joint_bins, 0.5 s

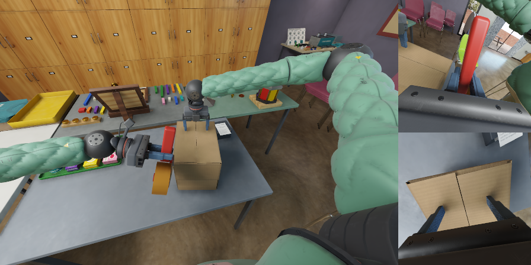R joints 100 47 -111 115 90 -74 -98, 693 -189 246, 0 0 -100, -27 -96 0, 98. L joints 81 53 -96 135 -40 24 123, 473 -28 358, -25 -93 -26, -96 21 19, 22. Torso joints 747. Base. Camera 140 -24 752, 70 -23 -68, -31 -95 0

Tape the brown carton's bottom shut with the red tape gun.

128 128 128 128 128 128 128 231 89 92 157 126 144 96 102 0 128 128 128 128
